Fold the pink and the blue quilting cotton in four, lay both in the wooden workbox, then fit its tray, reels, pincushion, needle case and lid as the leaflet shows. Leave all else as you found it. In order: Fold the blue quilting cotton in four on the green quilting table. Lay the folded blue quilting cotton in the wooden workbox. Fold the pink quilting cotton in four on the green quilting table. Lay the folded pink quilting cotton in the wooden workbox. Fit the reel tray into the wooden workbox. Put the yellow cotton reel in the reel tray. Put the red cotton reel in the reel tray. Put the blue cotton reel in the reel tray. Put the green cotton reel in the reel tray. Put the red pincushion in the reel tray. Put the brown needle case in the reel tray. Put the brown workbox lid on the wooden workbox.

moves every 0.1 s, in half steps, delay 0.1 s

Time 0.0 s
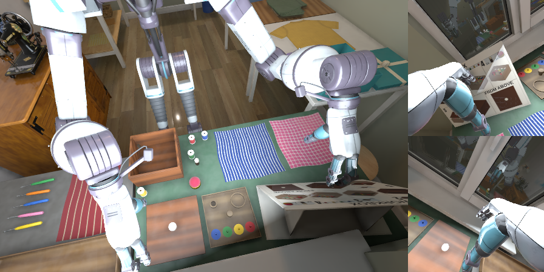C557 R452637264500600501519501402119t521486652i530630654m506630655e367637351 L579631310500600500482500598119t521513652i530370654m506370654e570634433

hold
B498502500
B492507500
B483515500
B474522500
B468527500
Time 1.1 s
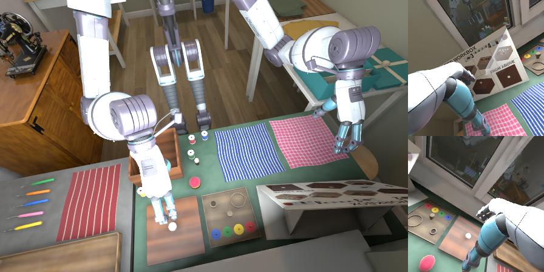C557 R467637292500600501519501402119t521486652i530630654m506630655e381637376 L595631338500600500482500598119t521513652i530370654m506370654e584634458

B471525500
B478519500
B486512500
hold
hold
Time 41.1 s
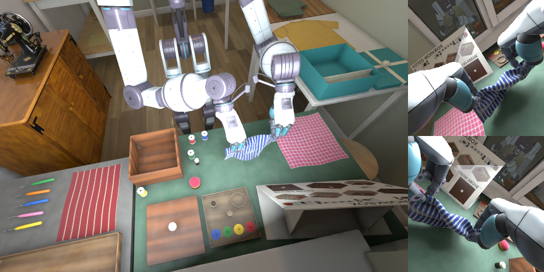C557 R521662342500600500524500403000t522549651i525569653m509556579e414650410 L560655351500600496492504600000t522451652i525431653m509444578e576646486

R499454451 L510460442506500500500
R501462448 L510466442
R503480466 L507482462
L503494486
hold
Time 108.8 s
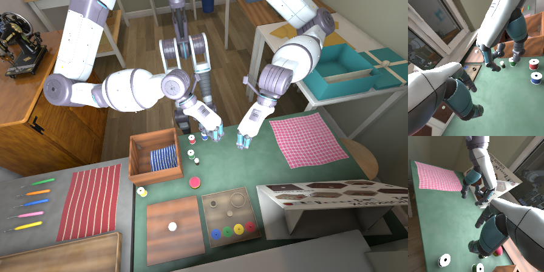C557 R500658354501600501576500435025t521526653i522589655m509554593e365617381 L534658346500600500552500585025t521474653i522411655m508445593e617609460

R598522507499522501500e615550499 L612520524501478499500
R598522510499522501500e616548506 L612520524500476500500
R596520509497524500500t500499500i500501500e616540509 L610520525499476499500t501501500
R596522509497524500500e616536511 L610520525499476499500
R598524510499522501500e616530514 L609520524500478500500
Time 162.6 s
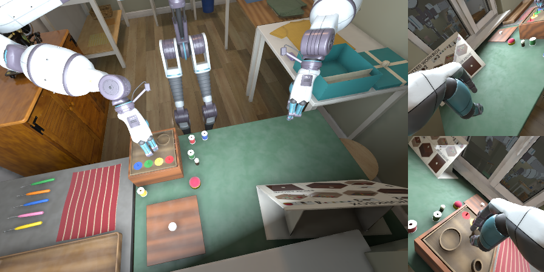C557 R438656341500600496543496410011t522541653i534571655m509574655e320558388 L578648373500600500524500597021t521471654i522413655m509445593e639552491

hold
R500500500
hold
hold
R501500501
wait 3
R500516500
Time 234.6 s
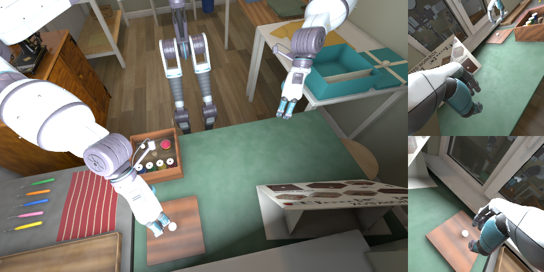C557 R457655277500600501546501411040t521528653i534588655m509588655e354554356 L571648376500600500524500597028t521466653i534418655m509418655e639550488

R508578480e533546490
R500554494
R499520499
hold
hold
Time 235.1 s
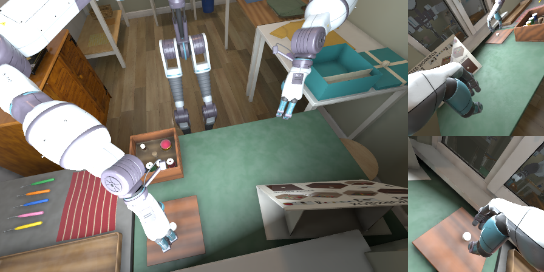C557 R459669270500600500544500410046t521525653i534591655m509591655e362562353 L571648376500600500525500597028t521466653i534418655m509418655e639550488

hold
hold
R507516504
R513530507
R513538507499500501500
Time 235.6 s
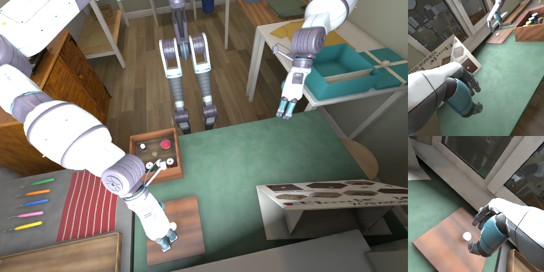C557 R460670271500600500544500410046t521525653i534591655m509591655e362563353 L571648376500600500525500597028t521466653i534418655m509418655e639550488

R508532503499502501500
R504534504
R501530501
R500520500
hold
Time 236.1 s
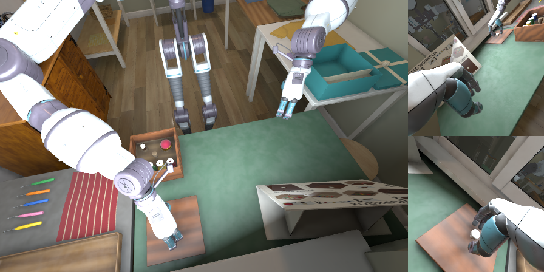C557 R462679272500600500543500410046t521525653i534591655m509591655e366570353 L571648376500600500524500597028t521466653i534418655m509418655e639550488

hold
Rt500503500i500498500m500498500
Rt500506500i500494500m500495500
Rm500495500
Rt500504500i500494500m500495500
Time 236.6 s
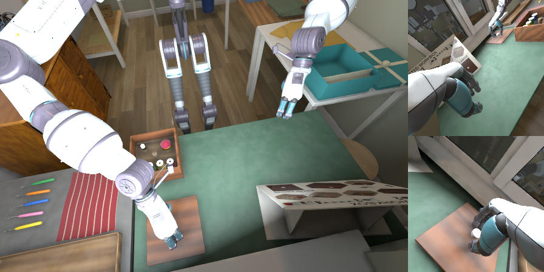C557 R462680272500600500543500410039t521528653i534587655m509588655e366570353 L571648376500600500524500597028t521466653i534418655m509418655e639550488

Rt500504500i500494500m500495500
Ri500494500m500495500
Rt500504500i500494500m500495500
Rt500504500i500494500m500495500
Rt500504500i500494500m500495500
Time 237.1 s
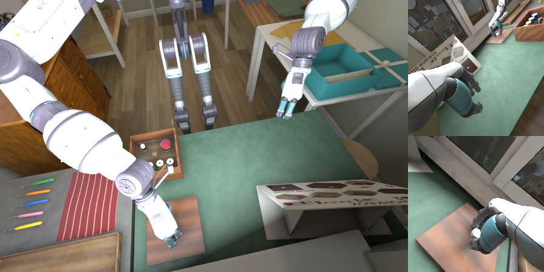C557 R462680272500600500543500410025t521534653i534578655m509580655e366570353 L571648376500600500524500597028t521466653i534418655m509418655e639550488

Rt500504500i500499500m500495500
Rt500501499i500498499m500499499
Rt501506498i499495498m500497498
Rt501511497i499492498m500495497
Ri499493498
hold
Rt501511497
hold
Rt501512497m500495498
hold
R500500500i498493498
Rt501512497
R500476500t501513497m499494498e496478496
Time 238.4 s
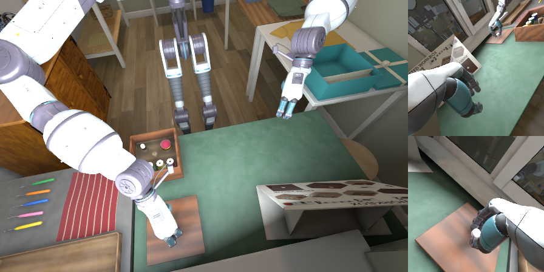C557 R462680272500600500543500410019t522537653i534575655m509577654e366570353 L571648376500600500524500597028t521466653i534418655m509418655e639550488

R500434500e484454496
R499398501t501514497i499492498e472440500
R496386510t502515496i499491497e466438506
R487398530m500493497e456444513
R477412551i498492497e443452525
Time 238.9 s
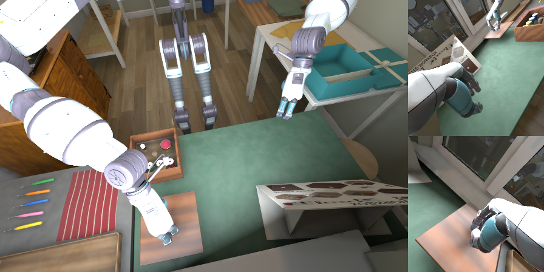C557 R461663273500600499543500410018t521538653i534575655m508577654e361560353 L571648376500600500525500597028t521466653i534418655m509418655e639550488

R465444572e432470537
R458466585e429482545
R452488596e426492551
R452492596e429494554
R453498598e438500554
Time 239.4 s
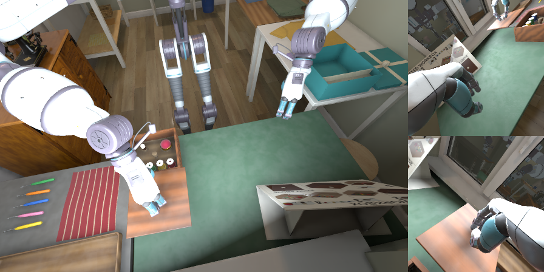C557 R452649292500600499543499410018t521537653i534575654m508577654e343553363 L571648376500600500525500597028t521466653i534418655m509418655e639549488

R453498598e439502558
R453500598e439500561
R450502598e443498562
R452498596e446498565
R453500598501502501500e445494566
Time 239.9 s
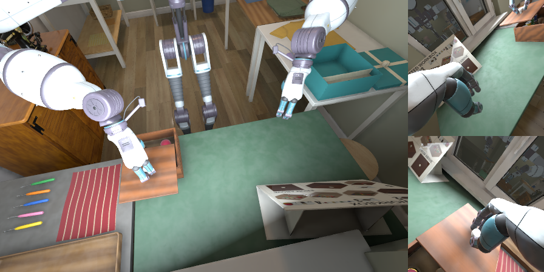C557 R441649315500600499543499410018t521537653i534575654m508577654e326553379 L571648376500600500525500597028t521466653i534418655m509418655e639550489

R463500576
R483498537
hold
hold
R501500499
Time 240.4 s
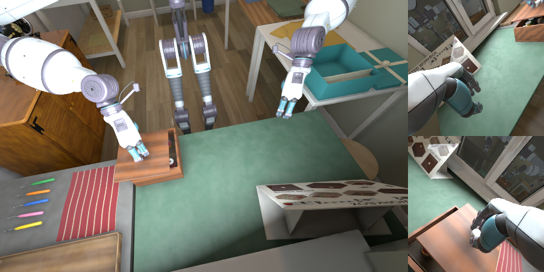C557 R432649333499600499542499409018t521537653i534575654m508577654e318552390 L571648376500600500524500597028t521466653i534418655m509418655e639550489

R511502517497498500500
R530510547489494500500
R535518552487492501500
R521522530
R507516507
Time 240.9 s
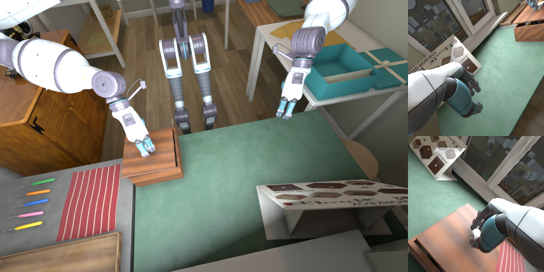C557 R437652339499600494545495411018t522537653i534575654m508576654e319556389 L571648376500600500525500597028t521466653i534418655m509418655e639550488

R504510504
R506502508
R506498511
R506500508501500499500
R503504503503500497500
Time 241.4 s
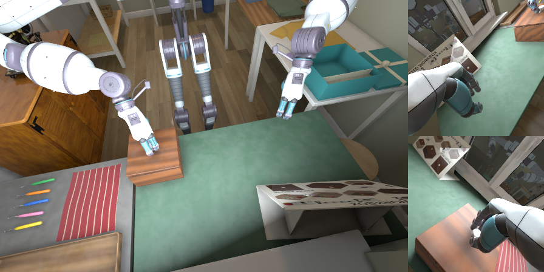C557 R439654341499600493546494411018t522537653i534575654m508576654e320558388 L571648376500600500524500597028t521466653i534418655m509418655e639550488

R500508500506500494500
R499508499508500494500
R499508496
R500508497
R499506499501500499500
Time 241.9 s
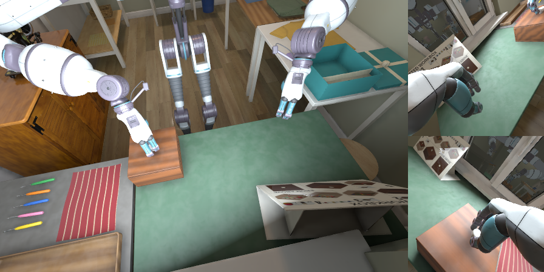C557 R438656341502600498546497411017t521537653i534574654m508577654e320558389 L571648376500600500524500597028t521466653i534418655m509418655e639550488

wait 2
Rt500511497i499495499m500495499
R500502500t500504499i500498499m500498499
Rt500499500i500501500m500501500
hold
Rt500499500i500501500m500501500
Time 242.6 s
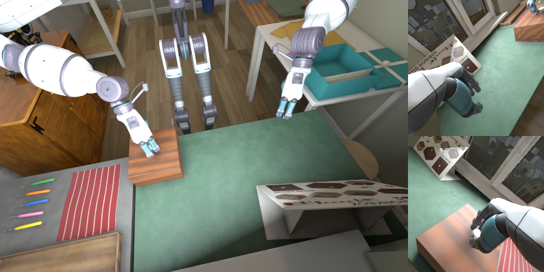C557 R438656341503600498546497411021t521536653i534576654m508578654e320558389 L571648376500600500524500597028t521466653i534418655m509418655e639550488

Ri500501500m500501500
Rt500497500i500503500m500503500
Rt500493500i500510500m500507500
Rt500492500i499512500m500508500
R499492501t500496500i499508500
R496470501i500502500e492480506
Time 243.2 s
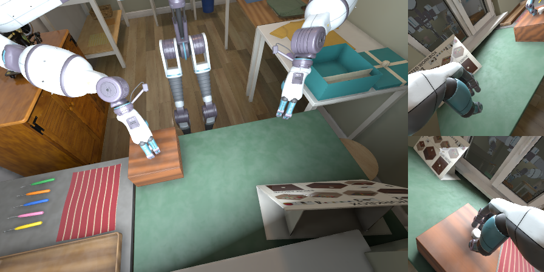C557 R438657341503600498546497411037t521528653i534587655m508586654e320558389 L571648376500600500524500597028t521466653i534418655m509418655e639550488

R483452506m501501500e482468521
R455450517
R426460528
R412470534
R409472534
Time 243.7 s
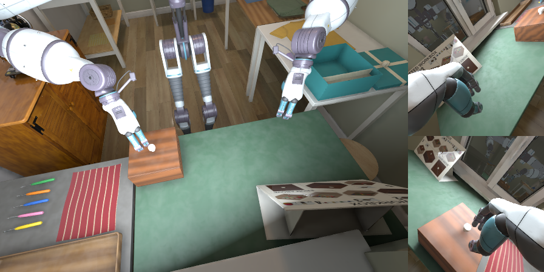C557 R427646345503600498546497411038t521528653i534587654m509588654e312551400 L571648376500600500525500597028t521466653i534418655m509418655e639549488

R409474534
R411474532
R411474532
R422478530
R453488518500500500500
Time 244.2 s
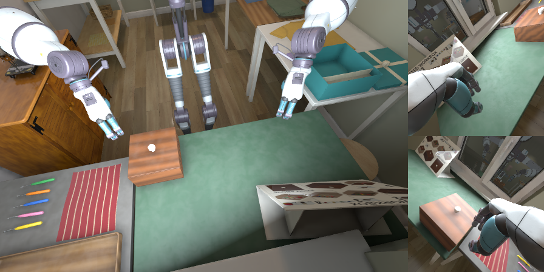C557 R403639354503600498546497411038t521528653i534587654m509588654e299543432 L571648376500600500525500597028t521466653i534418655m509418655e639549489

hold
hold
hold
hold
hold
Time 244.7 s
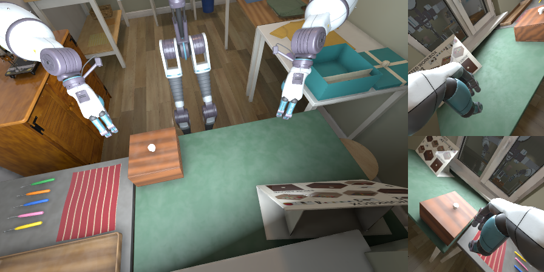C557 R400638355503600498546497411038t521528653i534587654m509588654e298541440 L571648376500600500524500597028t521466653i534418655m509418655e639550488

hold
hold
hold
hold
hold
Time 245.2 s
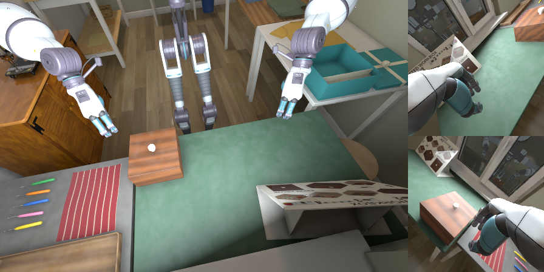C557 R400638355503600498546497411038t521528653i534587654m509588654e298541440 L571648376500600500524500597028t521466653i534418655m509418655e639550488

hold
hold
hold
hold
hold
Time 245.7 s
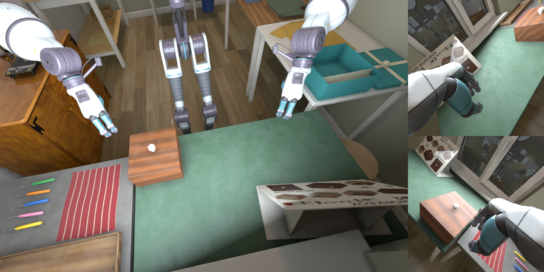C557 R400638355503600498546497411038t521528653i534587654m509588654e298541440 L571648376500600500524500597028t521466653i534418655m509418655e639550488

hold
hold
hold
hold
hold
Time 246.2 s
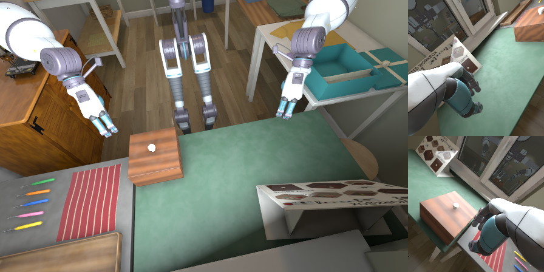C557 R400638355503600498546497411038t521528653i534587654m509588654e298541440 L571648376500600500524500597028t521466653i534418655m509418655e639550488

done
